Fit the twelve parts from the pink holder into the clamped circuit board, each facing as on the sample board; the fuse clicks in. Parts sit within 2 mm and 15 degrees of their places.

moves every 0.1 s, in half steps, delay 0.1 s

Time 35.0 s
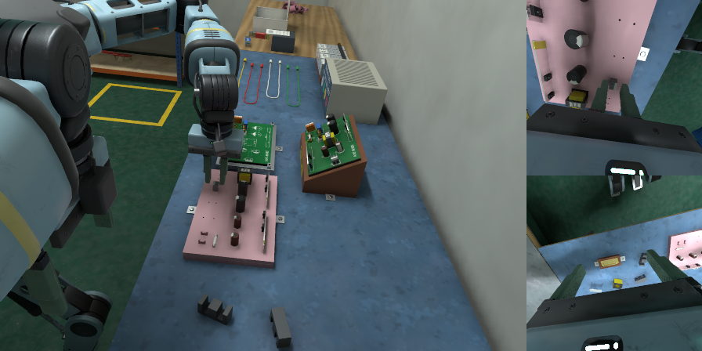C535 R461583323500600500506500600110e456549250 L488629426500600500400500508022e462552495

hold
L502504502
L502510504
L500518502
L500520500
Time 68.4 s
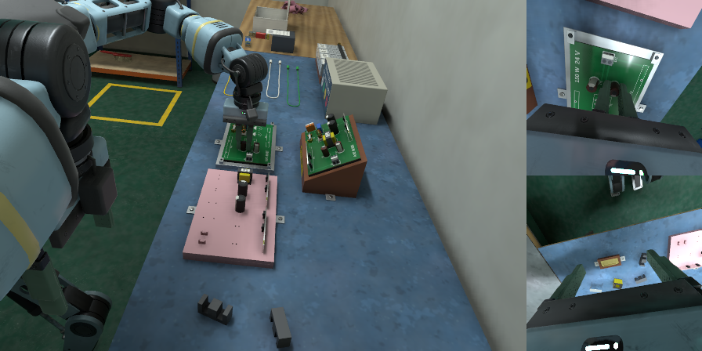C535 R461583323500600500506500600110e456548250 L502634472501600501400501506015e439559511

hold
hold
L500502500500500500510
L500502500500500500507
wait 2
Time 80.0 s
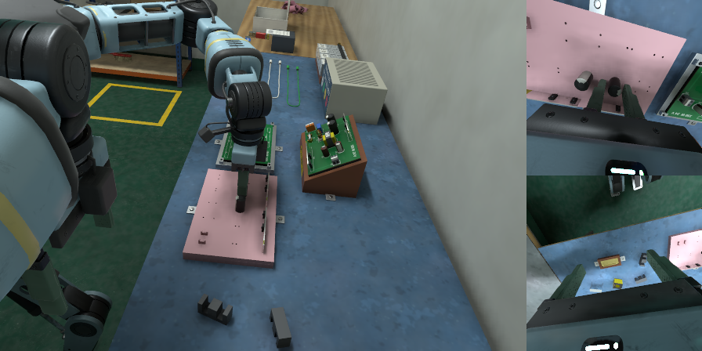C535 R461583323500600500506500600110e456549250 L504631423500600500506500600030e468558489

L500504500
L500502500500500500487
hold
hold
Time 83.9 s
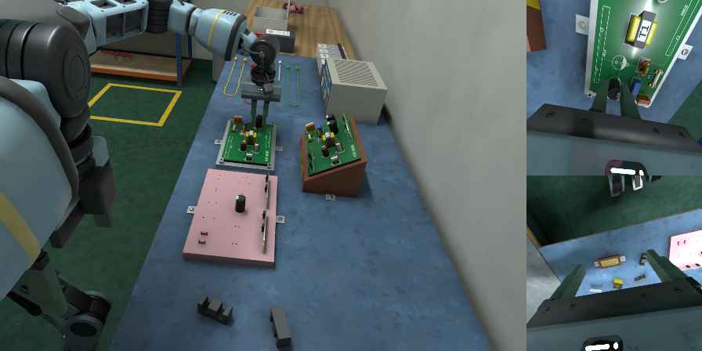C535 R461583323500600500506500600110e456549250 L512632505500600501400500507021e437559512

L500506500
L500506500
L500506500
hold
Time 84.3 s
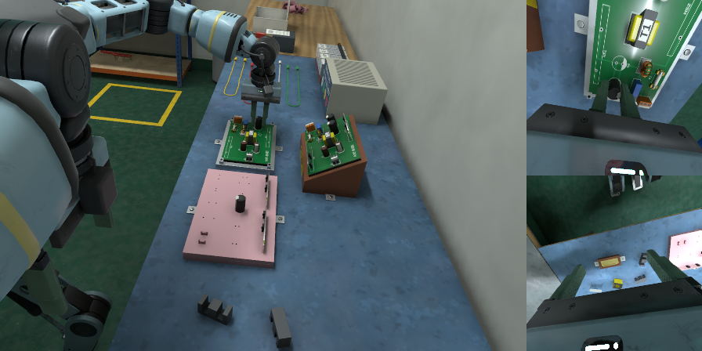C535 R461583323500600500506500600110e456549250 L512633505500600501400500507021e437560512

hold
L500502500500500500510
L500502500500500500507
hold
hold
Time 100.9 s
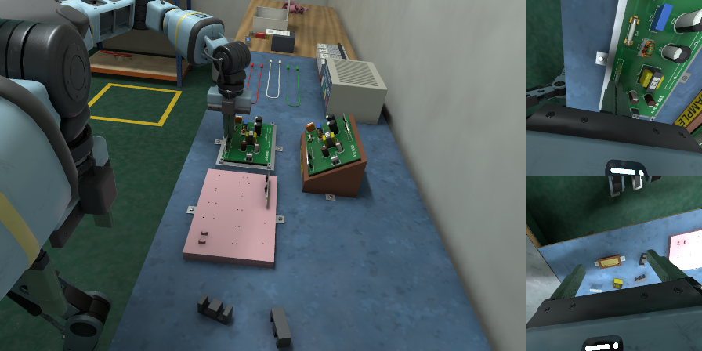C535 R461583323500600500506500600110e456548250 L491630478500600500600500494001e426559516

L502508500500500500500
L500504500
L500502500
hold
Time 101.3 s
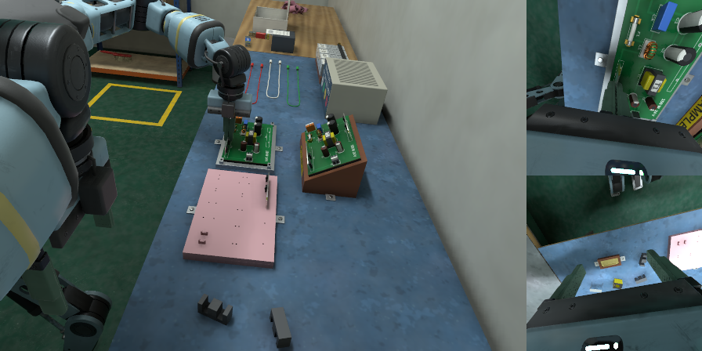C535 R461583323500600500506500600110e456548250 L491632478500600500600500494001e426560516

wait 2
L500502500
hold
L500504502
L500506502
L500506500
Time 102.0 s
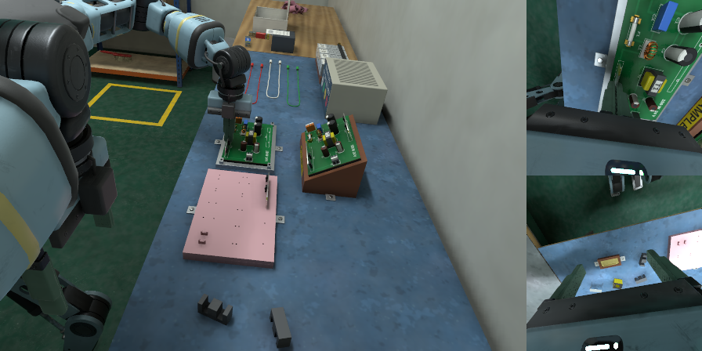C535 R461583323500600500506500600110e456548250 L491633479500600500600500494001e426560516

L500506498
L500506498
L500506500
hold
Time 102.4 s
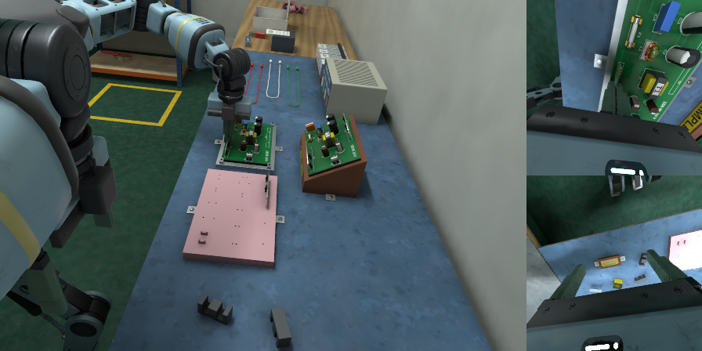C535 R461583323500600500506500600110e456548250 L491634479501600500600499494001e426560516

hold
hold
L500500500
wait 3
L500500500500500500510
L500500500500500500508
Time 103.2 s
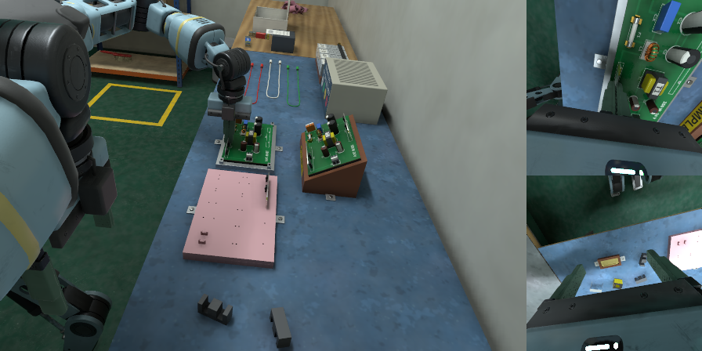C535 R461583323500600500506500600110e456548250 L491634479500600500600500494001e426560516

hold
hold
L500498500
L500492500
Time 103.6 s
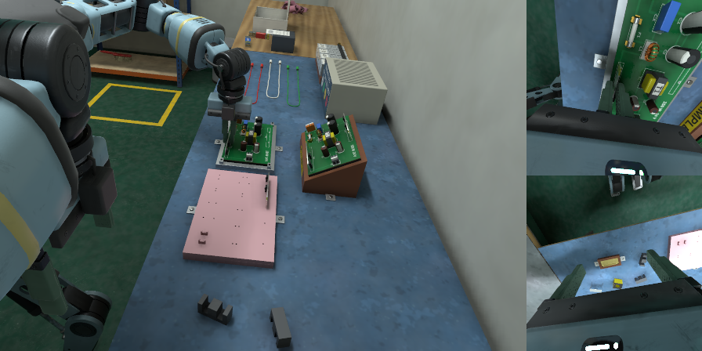C535 R461583323500600500506500600110e456548250 L491634479500600500600500494008e426560516

L500482498
L500474498
L502472492
L510478480
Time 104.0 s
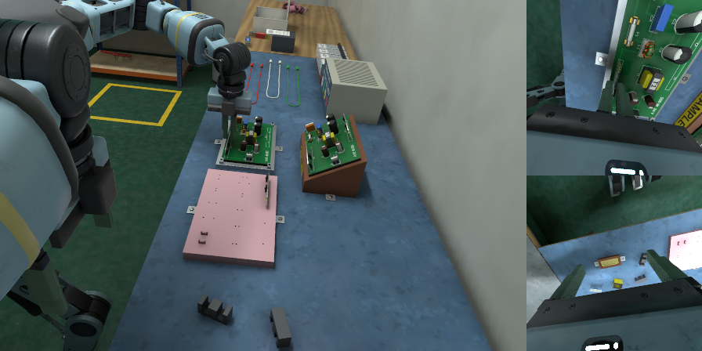C535 R461583323500600500506500600110e456548250 L491629478501600500600499494008e426560516

L520486460
L532492434
L540498416500500500503
L546502406e590492458
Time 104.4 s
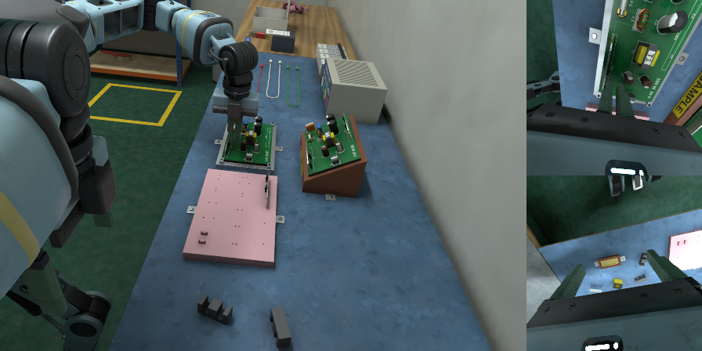C535 R461583323500600500506500600110e456548250 L497627467501600500600499494008e433559513

L548500402e594488448
L550498398
L548500398
L548500400500500500500
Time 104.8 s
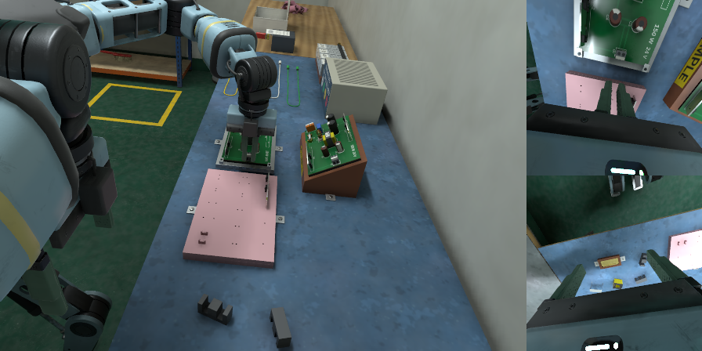C535 R461583323500600500506500600110e456549250 L507627445500600500600500494011e454557503

L544502408
L538500422
L528502440e542496448
L518504464
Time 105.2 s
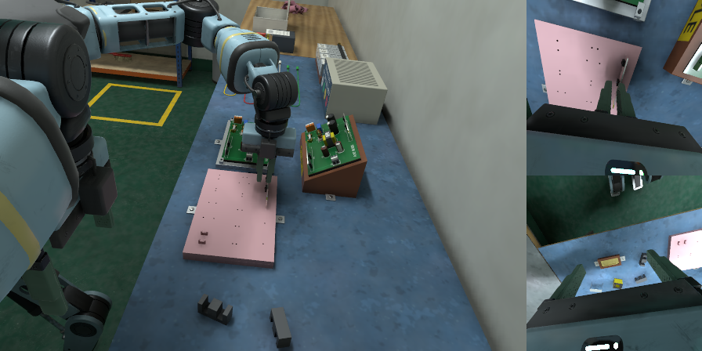C535 R461583323500600500506500600110e456548250 L516627426500600500600500494011e469558487

L508506484
hold
L502504500
hold
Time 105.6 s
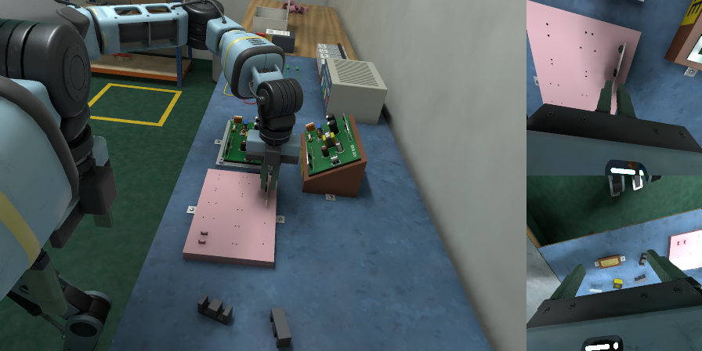C535 R461583323500600500506500600110e456549250 L518628423500600500600500494011e473557483

hold
hold
L500506502
L500512502
L500520502
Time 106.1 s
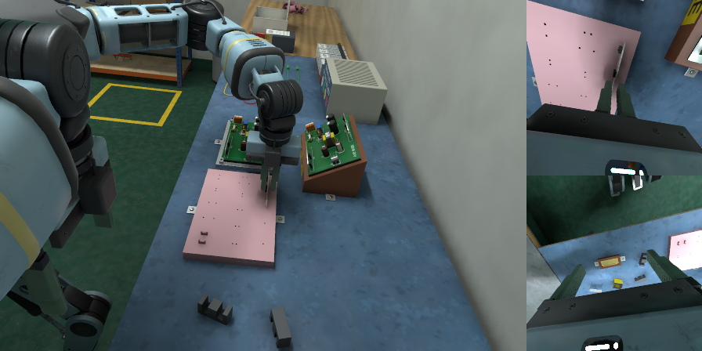C535 R461583323500600500506500600110e456549250 L518629423500600500600500494011e473558483

L500522500
L500518500
L500512500
hold
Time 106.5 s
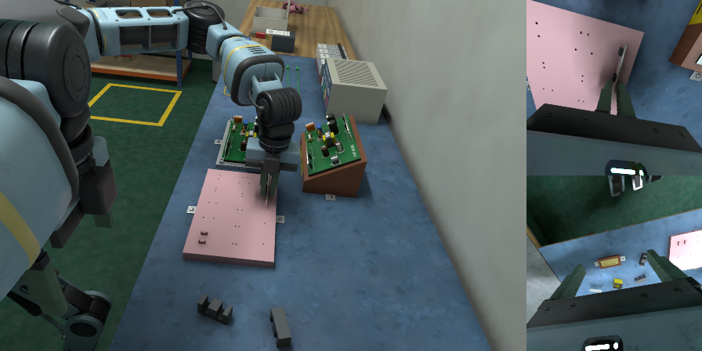C535 R461583323500600500506500600110e456549250 L518633423500600500600500494011e473560483

L500502500502500500489
hold
hold
hold
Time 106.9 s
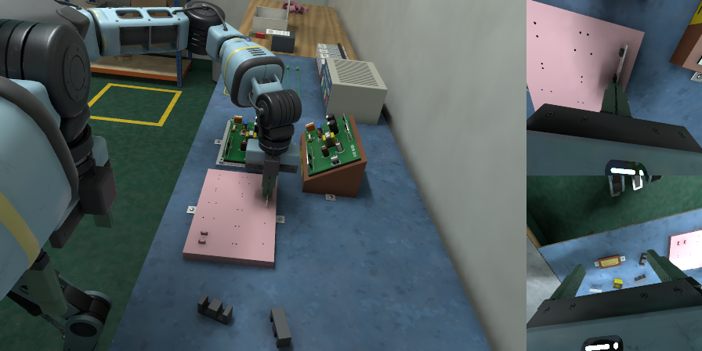C535 R461583323500600500506500600110e456549250 L518634423500600501600500494001e473560482

hold
L500492500
L500482504
L500472520
L500466540
L502468570
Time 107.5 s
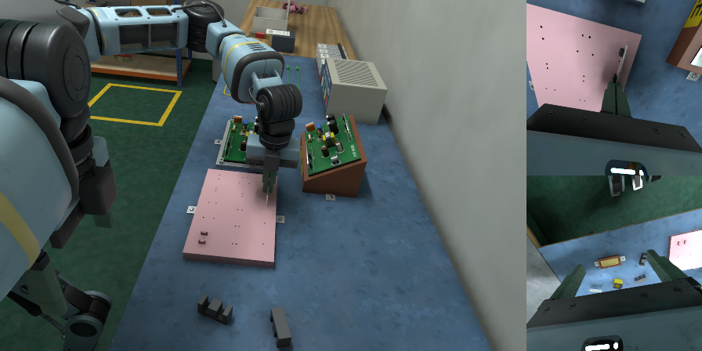C535 R461583323500600500506500600110e456549250 L518630425500600501600500494001e472558484

L502474594
L502486612e448492556
L502494618e446494552
L502500620e442500550
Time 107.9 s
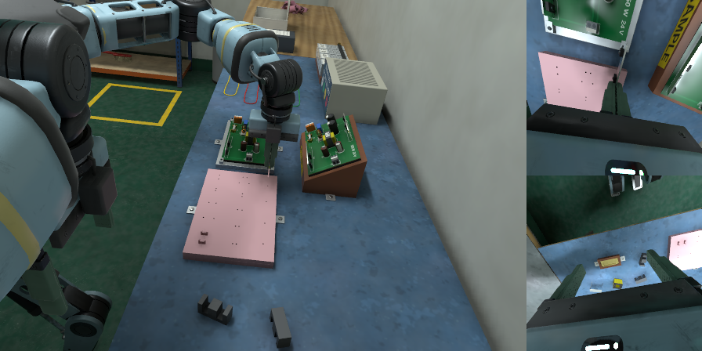C535 R461583323500600500506500600110e456549250 L519625444500600501600500494001e463556495

L504500620e450504540
L504504618500500500500e454506534
L504504614e460504528
L502510600
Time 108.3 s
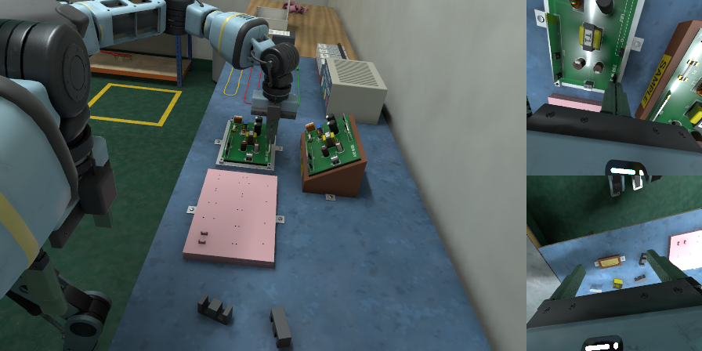C535 R461583323500600500506500600110e455548250 L519625470500600500600500494001e451557504

L502518580
L502522552
L500522524
L500518508
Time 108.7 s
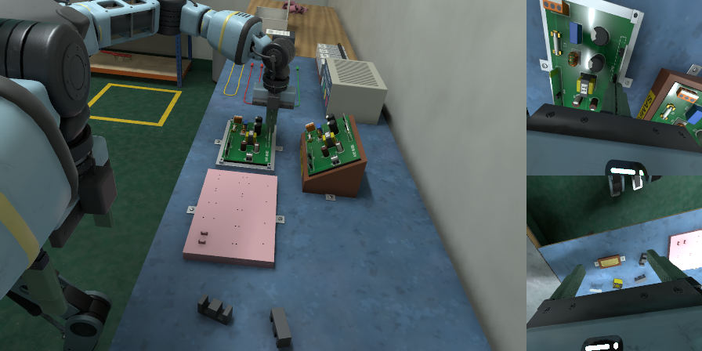C535 R461583323500600500506500600110e456549250 L520628488500600500600500494001e447559507

L500516502
L500510500
hold
hold
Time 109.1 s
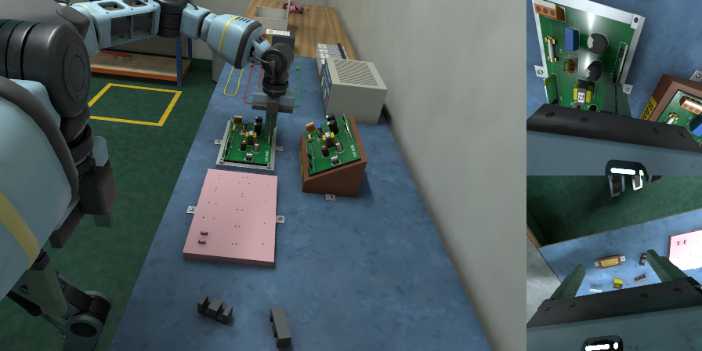C535 R461583323500600500506500600110e456549250 L520632489500600501600500494001e447560507

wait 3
L502502498
L502504498
L500506500500498500500
L500506500
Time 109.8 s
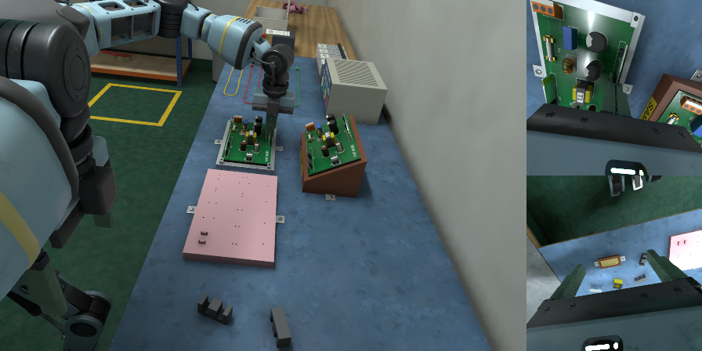C535 R461583323500600500506500600110e456549250 L520632489500600501600500494001e447560507

L500508500
L500508500
L500506500
L500504500
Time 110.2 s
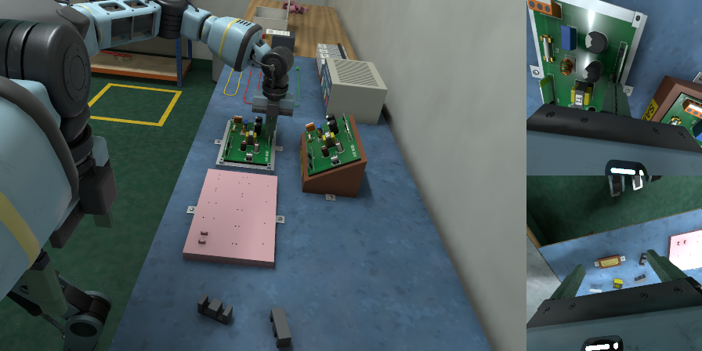C535 R461583323500600500506500600110e456549250 L520634489500600501600500495001e447560507

hold
hold
L500502500500500500510
L500502500500500500508
hold
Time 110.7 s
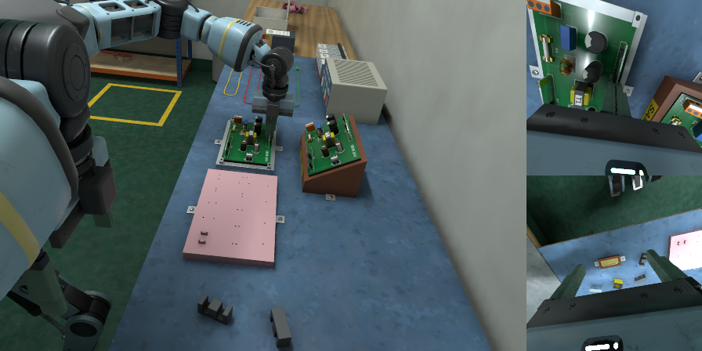C535 R461583323500600500506500600110e456549250 L520634489500600501600500495007e447560507

hold
L500494500
L500486500
L500472500
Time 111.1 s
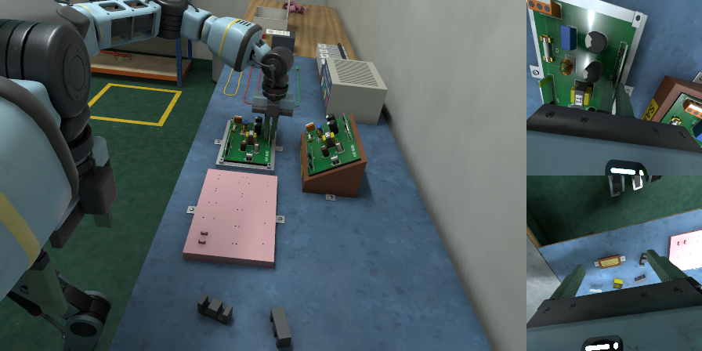C535 R461583323500600500506500600110e456549250 L520633489500600501600500495008e447560507

L500456500
L500442500500500500540
L500432500500500500540
L494426500500500500540e492474504
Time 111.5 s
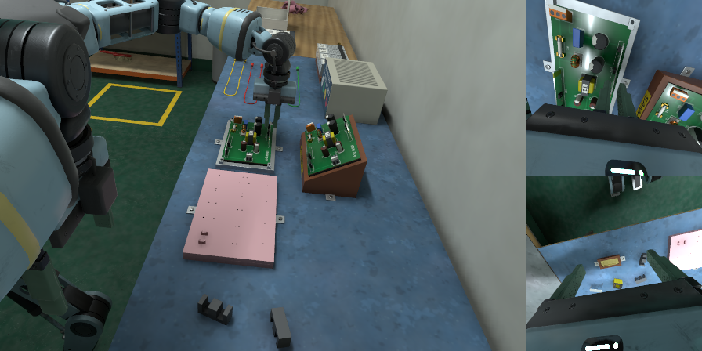C535 R461583323500600500506500600110e456549250 L520623489501600501600499495020e446558508

L488424500500500500540
L478426502500502502528
L466432502
L460440504500500500500
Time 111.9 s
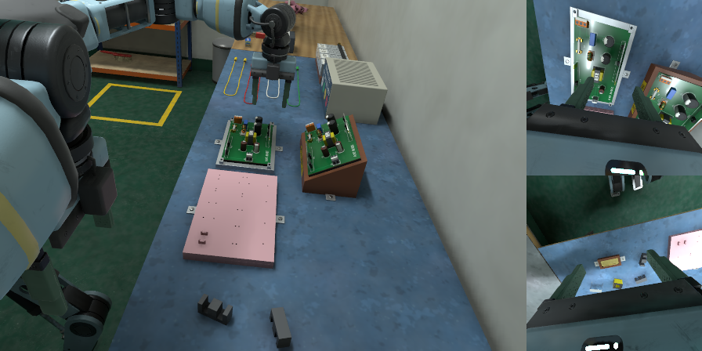C535 R461583323500600500506500600110e455548250 L516606489500600501600500494070e443553509

L460454504
L468470502
L484486500
L496494500
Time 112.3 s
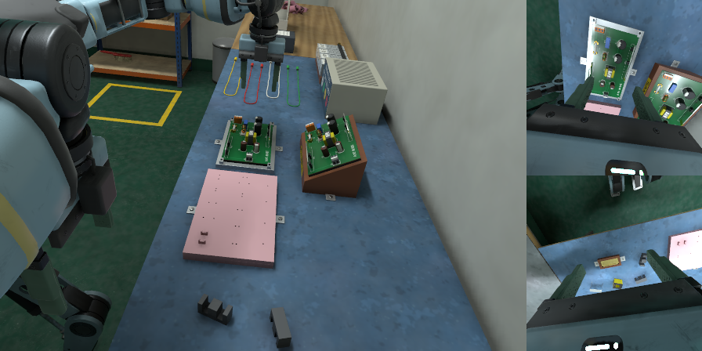C535 R460583323500600500506500600110e455548250 L509598490501600501600499494070e436552512

hold
hold
hold
hold
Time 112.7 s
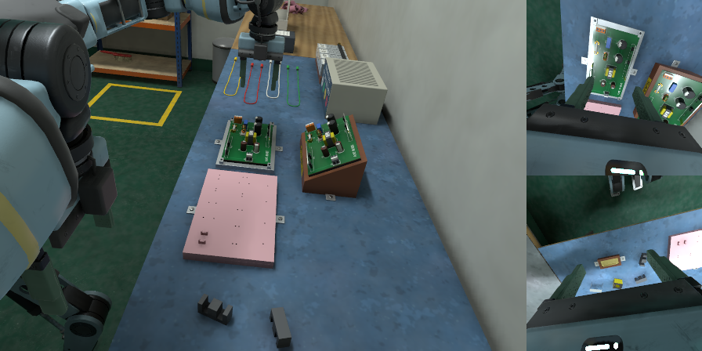C535 R461583323500600500506500600110e455548250 L509597490501600501600499494070e436552512

hold
hold
hold
hold
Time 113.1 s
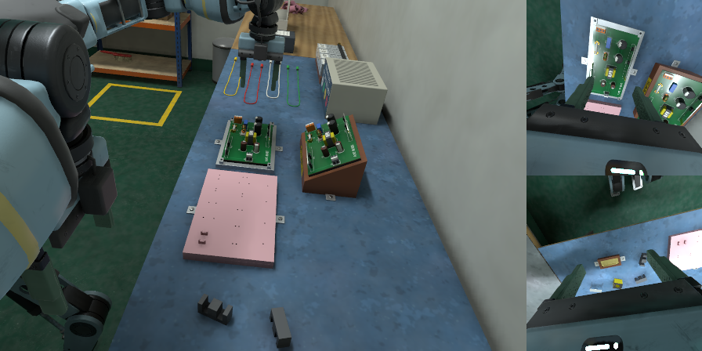C535 R461583323500600500506500600110e455548250 L509597490501600501600500494070e436552512

done
